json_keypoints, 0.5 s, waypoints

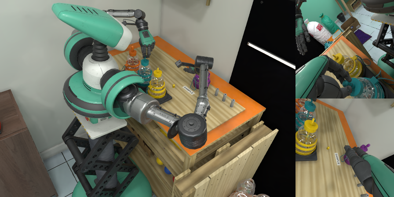R 412 -203 1097, 0 0 -100, 64 77 1, 30, tips 55 104 75, 27 143 97, 4 153 102, -17 145 98, -40 123 86. L 366 149 1096, 0 0 -100, 18 98 0, 7, tips 15 -35 124, 24 -55 126, 6 -58 125, -10 -43 56, -22 -42 51. Base. Camera -330 -858 1848, 44 61 -66, 82 -57 2
{"right": {"points": [411.8, -203.5, 1217.2, 396.4, -222.3, 1097.0, 428.2, -184.0, 1097.3], "thumb": [55.2, 103.5, 74.9], "index": [26.9, 143.3, 96.6], "middle": [4.3, 153.5, 102.0], "ring": [-17.4, 144.8, 97.6], "little": [-40.0, 122.8, 85.6]}, "left": {"points": [365.8, 149.0, 1215.6, 368.0, 162.0, 1095.6, 363.2, 135.8, 1095.6], "thumb": [14.7, -34.9, 124.2], "index": [23.7, -54.7, 125.6], "middle": [5.8, -58.2, 124.9], "ring": [-9.8, -42.6, 55.8], "little": [-21.8, -42.0, 51.0]}, "base": [0.0, 0.0, 0.000]}

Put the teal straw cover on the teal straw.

{"right": {"thumb": [55.6, 103.6, 74.7], "index": [27.1, 143.0, 96.8], "ring": [-17.8, 145.0, 97.2], "little": [-39.9, 122.9, 85.7]}, "left": {"points": [365.6, 150.2, 1209.5, 367.2, 159.9, 1089.5, 363.6, 140.3, 1089.6], "thumb": [15.1, -38.9, 123.2], "index": [23.2, -52.1, 125.0], "middle": [5.8, -56.2, 124.4], "ring": [-10.0, -42.5, 55.8], "little": [-21.4, -41.8, 51.2]}, "base": [0.1, 0.0, 0.000]}
